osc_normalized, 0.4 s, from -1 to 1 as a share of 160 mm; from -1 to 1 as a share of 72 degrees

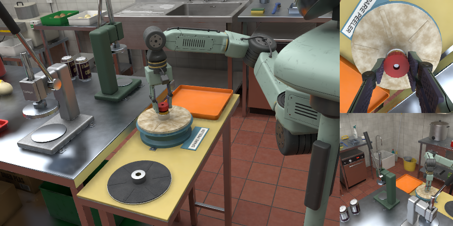R 712 76 123, 0 0 -100, 42 91 0, 40. Camera -129 746 670, 68 -56 -48, -68 -73 -10

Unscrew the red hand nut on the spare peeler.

[0.004, 0.002, 0.014, 0.001, 0.000, 0.669, 0.51]
